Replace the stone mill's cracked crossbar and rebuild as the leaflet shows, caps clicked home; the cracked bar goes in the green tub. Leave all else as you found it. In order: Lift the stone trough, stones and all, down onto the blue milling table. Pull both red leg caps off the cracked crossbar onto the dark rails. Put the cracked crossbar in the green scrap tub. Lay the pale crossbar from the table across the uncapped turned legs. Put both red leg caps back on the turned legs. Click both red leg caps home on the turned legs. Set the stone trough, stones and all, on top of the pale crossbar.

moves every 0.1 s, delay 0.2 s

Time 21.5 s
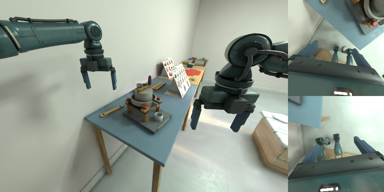C527 R554558310500600500600500491110e616515270 L453545359500600500600500492110e414502296

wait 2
B501498502
B501495505
B502493507
B502491509
B503489511
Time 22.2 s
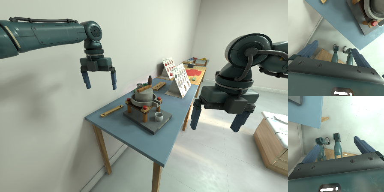C527 R554558310500600500600500491110e616515270 L453545359500600500600500492110e414502296

B504486514
B505484516
B505482518
B506480520
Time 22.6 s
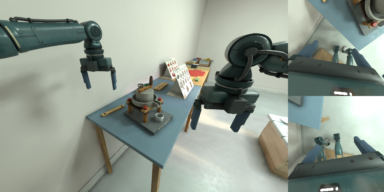C527 R554558310500600500600500491110e616515270 L453545359500600500600500492110e414502296

B506478522
B507477523
B507475525
B508473528
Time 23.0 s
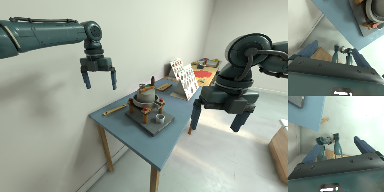C527 R554558310500600500600500491110e615515269 L453545359500600500600500492110e413502296

B509471529
B510469531
B510468532
B510467533
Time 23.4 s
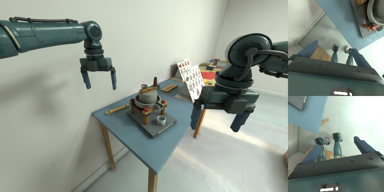C527 R554558310500600500600500491110e616515270 L453545359500600500600500492110e414502296

B510466535
B511464536
B511463537
B511462538
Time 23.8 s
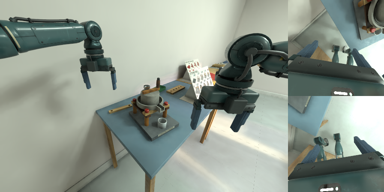C527 R554558310500600500600500491110e615515268 L453545359500600500600500492110e413502297

B512461539
B512461540
B513460540
B513460540
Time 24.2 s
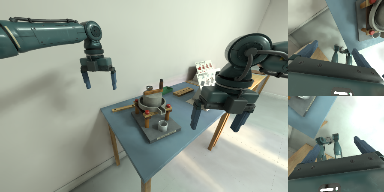C527 R554558310500600500600500491110e616515270 L453545359500600500600500492110e414502296

B513460541
B512460541
B512459541
B512459541
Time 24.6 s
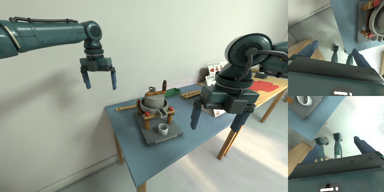C527 R554558310500600500600500491110e614515268 L453545359500600500600500492110e412502297

B513460541
B513460540
B512460540
B512460540
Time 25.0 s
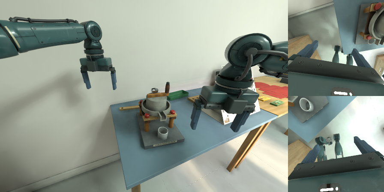C527 R554558310500600500600500491110e616515270 L453545359500600500600500492110e414502296

B512462539
B512463538
B511463538
B511463537
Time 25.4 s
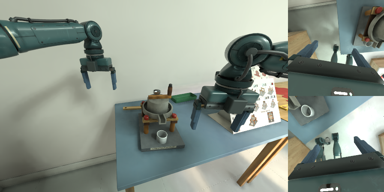C527 R554558310500600500600500491110e616515270 L453545359500600500600500492110e414502296

B510465534
B510467533
B510468533
B509470531
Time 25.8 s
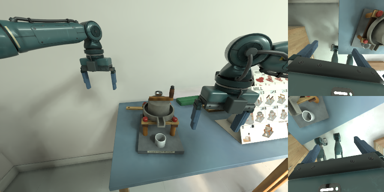C527 R554558310500600500600500491110e615515268 L453545359500600500600500492110e413502296

B509471529
B508473527
B508474526
B507476524
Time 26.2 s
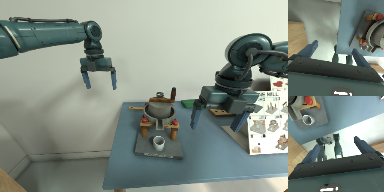C527 R554558310500600500600500491110e616515270 L453545359500600500600500492110e414502296

B506478522
B506480520
B505482518
B505484516
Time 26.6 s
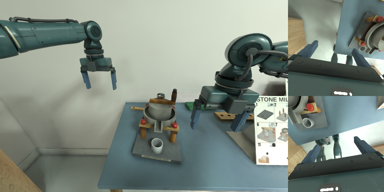C527 R554558310500600500600500491110e616515270 L453545359500600500600500492110e414502296

B504486514
B503489512
B502491509
B502493507
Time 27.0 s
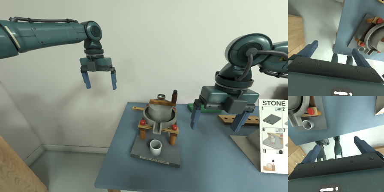C527 R554558310500600500600500491110e615515269 L453545359500600500600500492110e413502296

B501495505
hold
hold
hold
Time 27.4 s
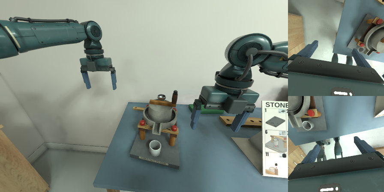C527 R554558310500600500600500491110e616515270 L453545359500600500600500492110e414502296

hold
R500501501501500501460 L501501500501500499460
R499504508505503506460 L507507501504498494460
R497509517510505511460 L515513502507495488460
